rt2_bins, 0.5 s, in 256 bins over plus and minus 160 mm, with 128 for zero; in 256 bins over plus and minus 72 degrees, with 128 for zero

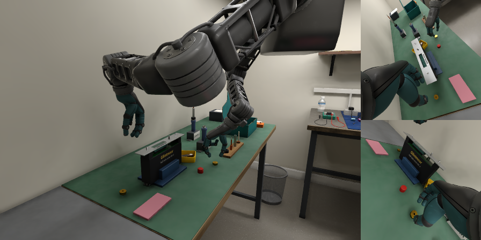R 238 -71 54, 0 0 -100, 99 15 0, 34, tips 15 22 124, 24 71 125, 7 71 125, -10 40 66. L 485 202 216, 6 37 -93, 10 92 37, 33, tips 14 -23 124, 23 -71 125, 6 -71 125, -10 -40 66. Base. Camera 125 817 432, 28 -93 -24, -96 -29 -1

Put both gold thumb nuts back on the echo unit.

0 128 128 128 128 128 128 166 128 128 128 128 128 128 128 128 128 128 128 128 148 154 60 104 130 167 167 128 128 128 128 128 128 128 128 128 128 128 128 128 128 128
